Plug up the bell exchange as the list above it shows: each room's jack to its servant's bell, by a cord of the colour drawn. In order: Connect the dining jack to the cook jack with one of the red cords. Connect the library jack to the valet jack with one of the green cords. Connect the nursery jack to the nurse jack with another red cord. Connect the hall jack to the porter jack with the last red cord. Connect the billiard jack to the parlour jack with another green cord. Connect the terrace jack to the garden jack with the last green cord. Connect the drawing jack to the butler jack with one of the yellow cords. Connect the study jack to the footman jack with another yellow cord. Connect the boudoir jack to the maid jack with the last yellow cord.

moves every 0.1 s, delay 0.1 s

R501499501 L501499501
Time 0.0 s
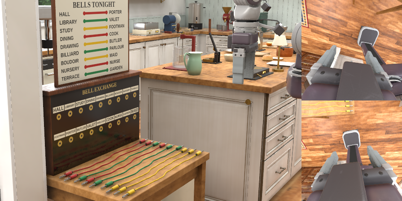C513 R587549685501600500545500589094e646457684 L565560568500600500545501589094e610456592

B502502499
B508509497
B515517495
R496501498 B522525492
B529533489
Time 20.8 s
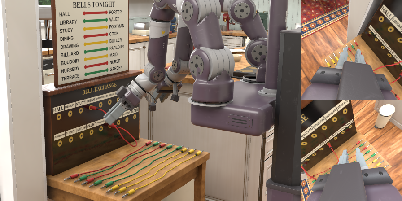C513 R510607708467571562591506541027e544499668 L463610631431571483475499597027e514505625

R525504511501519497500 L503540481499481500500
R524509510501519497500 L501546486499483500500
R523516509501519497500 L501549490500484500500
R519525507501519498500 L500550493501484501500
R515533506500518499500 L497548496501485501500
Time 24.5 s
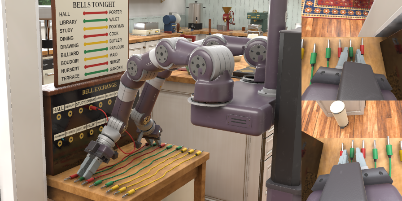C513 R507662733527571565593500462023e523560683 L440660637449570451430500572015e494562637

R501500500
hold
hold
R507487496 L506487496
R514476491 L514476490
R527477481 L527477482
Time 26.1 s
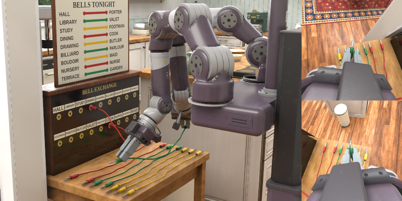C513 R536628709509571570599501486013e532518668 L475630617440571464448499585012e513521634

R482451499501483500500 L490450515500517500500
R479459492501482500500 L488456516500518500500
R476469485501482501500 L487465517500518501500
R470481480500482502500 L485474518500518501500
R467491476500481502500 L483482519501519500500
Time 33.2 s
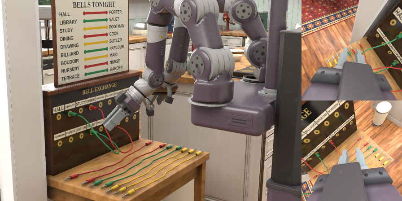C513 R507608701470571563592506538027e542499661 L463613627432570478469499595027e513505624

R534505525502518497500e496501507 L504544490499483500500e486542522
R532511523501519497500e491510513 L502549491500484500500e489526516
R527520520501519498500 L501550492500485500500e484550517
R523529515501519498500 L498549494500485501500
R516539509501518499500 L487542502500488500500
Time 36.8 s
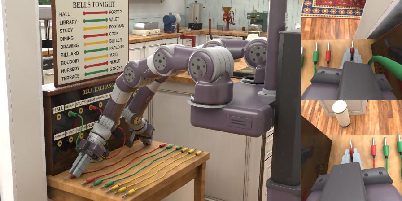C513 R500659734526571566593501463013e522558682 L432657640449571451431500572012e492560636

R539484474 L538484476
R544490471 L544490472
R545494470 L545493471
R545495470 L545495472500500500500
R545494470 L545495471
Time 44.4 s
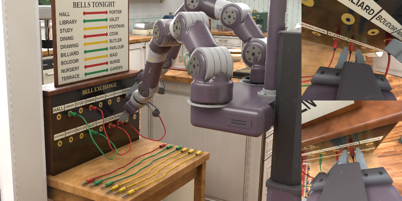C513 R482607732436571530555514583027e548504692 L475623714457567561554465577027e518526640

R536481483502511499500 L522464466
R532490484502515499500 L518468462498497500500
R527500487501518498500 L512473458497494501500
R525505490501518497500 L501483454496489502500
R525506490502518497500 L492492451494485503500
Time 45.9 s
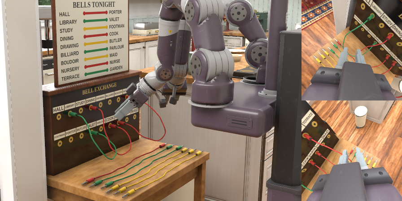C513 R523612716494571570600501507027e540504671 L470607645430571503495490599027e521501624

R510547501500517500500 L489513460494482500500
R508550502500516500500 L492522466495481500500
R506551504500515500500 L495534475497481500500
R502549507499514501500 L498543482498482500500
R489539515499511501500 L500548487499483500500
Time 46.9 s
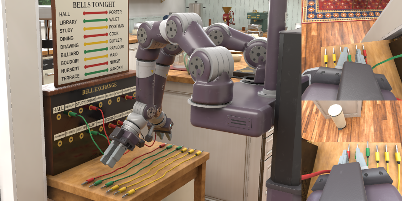C513 R517652727527570566593500462027e523546681 L461647622448570452434501575027e500542637

R499498500500500500500 L469509520501498500500
L476502517
L487498510
hold
hold
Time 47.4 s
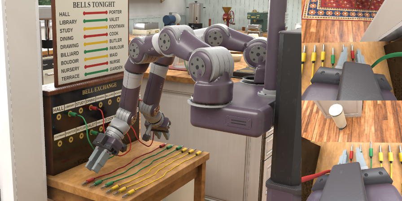C513 R516652727527571565593499462027e523546681 L448651630450571451431501572027e496547637

R501499499
R500501500 L500501500
R497510501 L498510503
R495519503500500501500 L496519505
R496521502 L497521504
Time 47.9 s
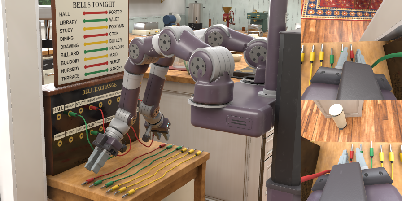C513 R516654728527571565592499462027e523549681 L448652631449571451431500572027e496549638

R498518501500499501500 L499518502
R500510499 L501510500500500501500
R501502499
L501499499501500500500
R501500499500500500473 L501499500501500500473
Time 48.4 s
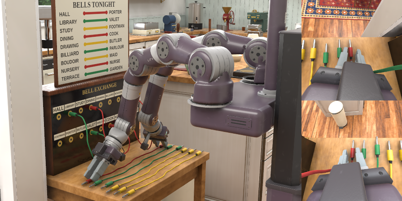C513 R514662728526571566593500463027e523556681 L447660632449570451431500572027e496558638

hold
hold
hold
hold
hold
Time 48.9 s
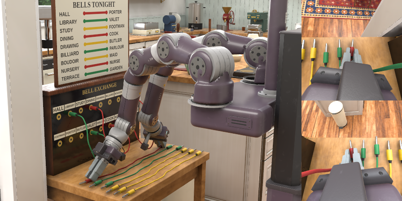C513 R514662728527571566593500462013e523556681 L447660632449571451431500572013e496558638

R506487497 L505488496
R513476492 L512477491
R526476481 L525477483
R539483473 L537484475
R544487470 L543489470
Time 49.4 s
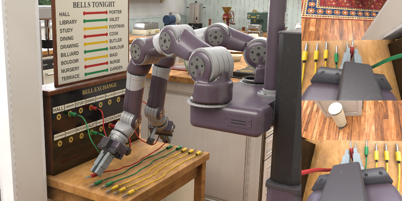C513 R525653721525571566593501463013e524544678 L457652626449571452431499572013e499546638

R543487469500500499500 L543491470499500500500
R535477473500496499500 L540485474499503500500
R524464480500491499500 L533475479499506500500
R508454489500487500500 L519462491499510500500
R494448497501485500500 L505453503499513499500
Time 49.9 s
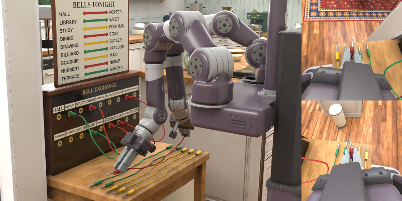C513 R539641709519571568596501473013e527533670 L474644614445571455437500577013e508537638

R487446501501484499500 L496450510499515499500
R484448501501484499500 L492450512500515500500
R479454495501483501500 L490453512500516501500
R474461486501482502500 L488457513500517501500
R469473476500482504500 L485465513501518501500
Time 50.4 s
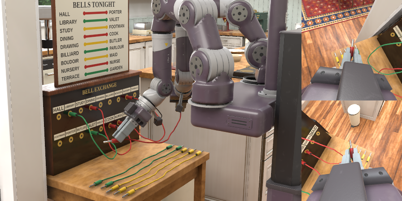C513 R528612706493571570600502508013e541503664 L471615621434571476465499594013e515507626

R465485468499482505500 L483473512501518500500
R460493462499482506500 L480481512502518500500
R458498459498482506500 L479487511503518501500
R459500458497482506500 L479490511503518501500
R459500458497482507500 L479492511504518500500
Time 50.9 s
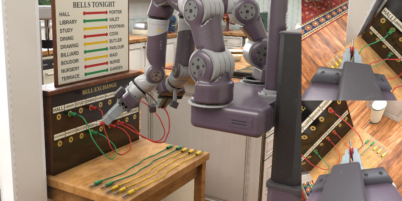C513 R509609689467570563593511536013e543500654 L461606627429571499495496600013e514499616

R459500457496482507500 L479492511504518500500
R460500457496482506500 L480493511503518499500
R459500457496482506500 L479493512503518499500
R458500458495482506500 L479493512504518499500
R459501459495482505500 L479492511504518499500
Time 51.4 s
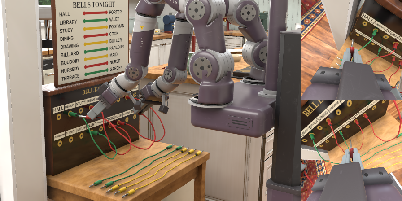C513 R484610664440568541572525565013e541505644 L447602633435570529532490594013e507498603

R459502461495483505500 L479494512503517499500
R457509469495485504500 L475502516503516499500
R455518479496488503500 L472511519503514499500
R456526492497492502500 L477516518502509499500
R458530502498496502500 L484516515
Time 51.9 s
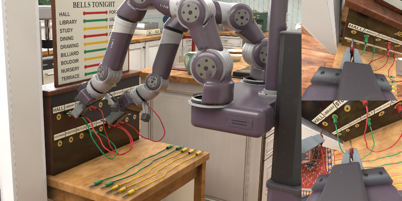C513 R462617650429567522555532577013e534513643 L434604640446570547554486583013e497502600

R462531508 L493509508
R465532509
R471526508
R479519506 L502499501
R490509504
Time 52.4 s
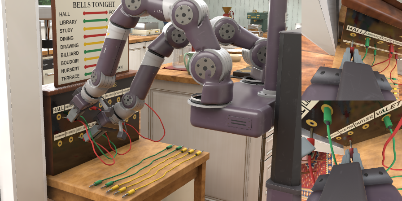C513 R441634654428566520553534578013e522538647 L431608643447570548555486582013e493507602

R498502503
hold
hold
R501498500
hold
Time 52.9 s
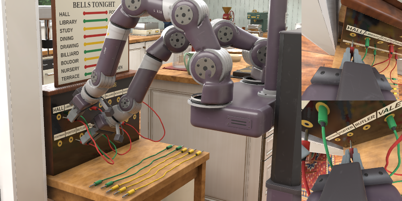C513 R441635654428566520552534578013e522539647 L431608643447570548555486582013e493507602

hold
L502498501
hold
hold
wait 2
R496499505500498499500 L496499502500501501500
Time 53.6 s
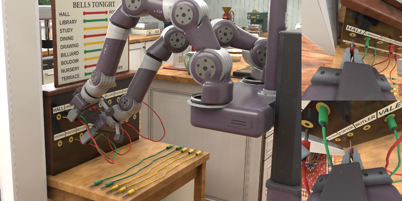C513 R441635654428566520553534578013e522539647 L431608644447570548555486582013e493507602

R491500510499497499500 L491499503500501502500
R489500511 L488499505
R488498510500499500500 L489499508
R488498509 L488499509
R487498510 L488499510
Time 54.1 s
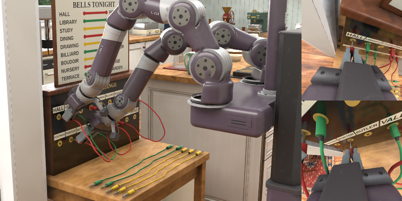C513 R435635659428568517551534579013e520543652 L425608646447569548556487582013e490510603

R487498509 L487499510
R487498509 L487499510
R485498510 L484498512
R484498511 L483499513
R486498510
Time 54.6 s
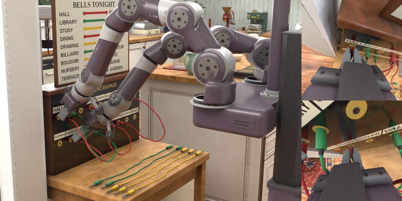C513 R431636661429568517551533579013e519546654 L421608649447570548556487582013e487512605

hold
hold
hold
hold
hold
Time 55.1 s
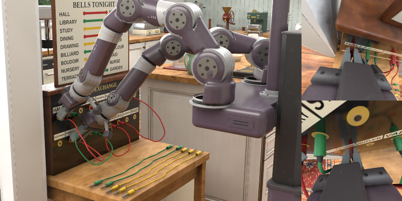C513 R430636662429568517550533580013e519547654 L421608649447571547556487582013e487512605

hold
hold
hold
R497497503 L497499504
R501497500500501502514 L501499501502500502514
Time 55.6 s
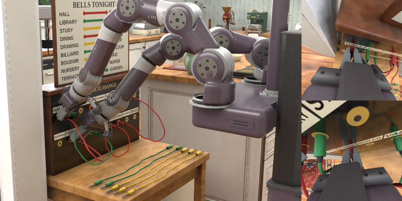C513 R430636662429568517550534580013e519546654 L421608649447570547556487582013e487512605

R502498499 L502499500
hold
hold
R504496499 L504497499
R512489498
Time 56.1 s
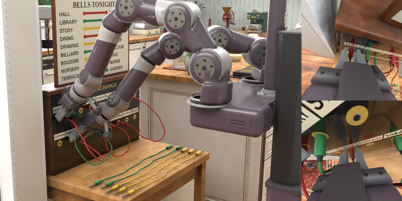C513 R430635662427567518551534579027e519545653 L421608649446569549556486582027e488512605

R522480496 L503498499
R532471494 L509490494
R539466492 L518481487500499500500
R542463490 L528478480499494501500
R542464492 L534481477498489501500
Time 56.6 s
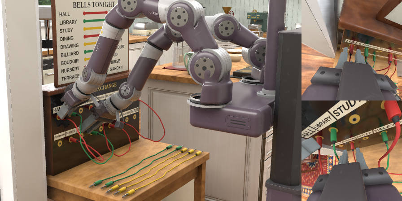C513 R445622658427566517550535579027e528523651 L426603645445569548555486583027e495504601

R543468500501503498500 L534491480497486501500
R545474509502507498500 L531501485497483501500
R546484522503512497500 L528506487496481501500
R545493533504515495500 L528507486496481500500
R544499538505517495500 L528507486496482500500
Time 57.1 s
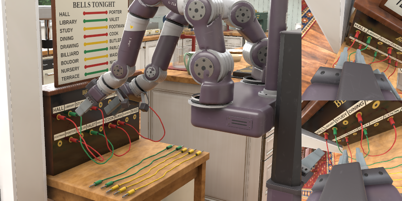C513 R466608661431567526558532575027e538507650 L441601637434569529532490594027e506500603

R544500540505519495500 L529507486496482500500
R544500540505519494500 L529507486496482500500
R545501540505519494500e499493508 L529508485496481500500e506501512
R544501540505518494500 L528508486497481500500
R544501540504518494500 L528510487497481500500
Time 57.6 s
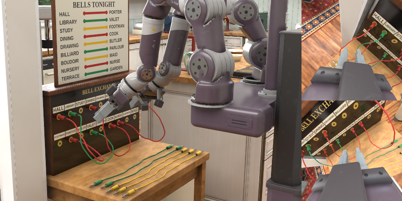C513 R491608684452570553584519552027e541501655 L457605629429570499495496600027e514500614

R545501540503519493500 L525516487497481500500
R544500540503519493500 L521523487497482500500
R543502539503519493500 L516532488498482499500
R542505537503519493500 L512540488499482499500
R537514532502519494500 L507546489500483500500
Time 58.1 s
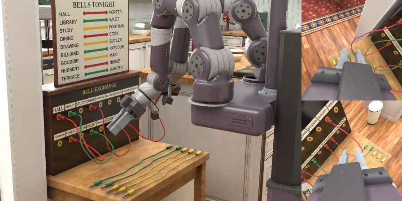C513 R514609706481571568597506522027e541501665 L468618622435570472461500592027e513513628

R531525525501519496500 L503550490500484500500
R522537517501519497500 L501551492500484500500
R515547510500518498500 L498548495501485500500
R511551505500517499500 L485538505501489500500
R509552503500517500500 L473526515501492500500
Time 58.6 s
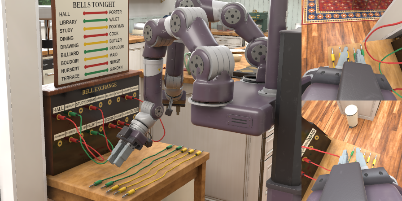C513 R526625716507571570600500490027e533515672 L468644619445570454436500577027e507536636

R505552505500516500500 L472513517501496500500
R500550508500514500500 L477503516
R492534512500509501500 L487498510
R487518514500505501500
R491507509
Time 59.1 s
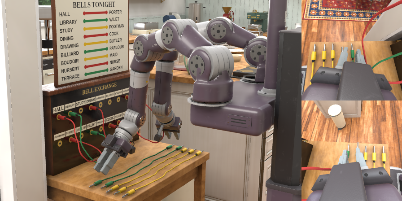C513 R525651722527570566593499463027e524544679 L456651626449570451431500572026e500545637

L501499499500500500500
L500499499
hold
hold
L501499500
